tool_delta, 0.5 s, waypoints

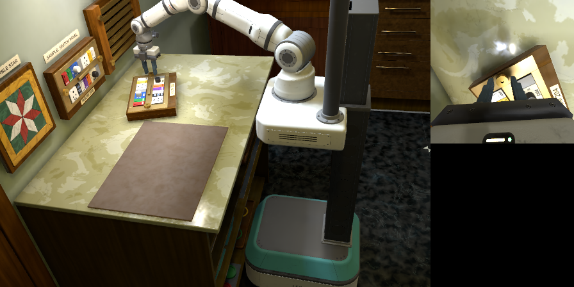R -381 869 1734, 0 100 1, 93 0 -37, 36. Base. Camera 940, -6 60 80, 100 9 0

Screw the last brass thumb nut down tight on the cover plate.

R500500502500500376500 B500500500
